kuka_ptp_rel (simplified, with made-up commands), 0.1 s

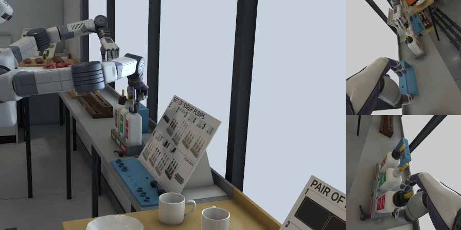R joints 104 40 -99 91 110 -54 -15, 593 -97 201, 0 0 -100, 47 88 0, 52, tips 15 13 124, 24 80 125, 6 80 126, -10 40 66, -21 39 59. L joints 114 51 -103 53 134 -92 -70, 600 385 303, 0 0 -100, -24 97 0, 52, tips 15 -13 124, 23 -81 126, 6 -81 125, -10 -40 66, -21 -39 59. Torso joints 631. Base. Camera 36 -1906 659, 36 90 -25, 93 -37 4

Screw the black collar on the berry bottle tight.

R: PTP_REL {A1 -1.91, A2 -2.02, A3 2.63, A4 -4.48, A5 3.42, A6 -5.76, A7 -10.58}
R: GRIP(51.9)
L: GRIP(52.4)
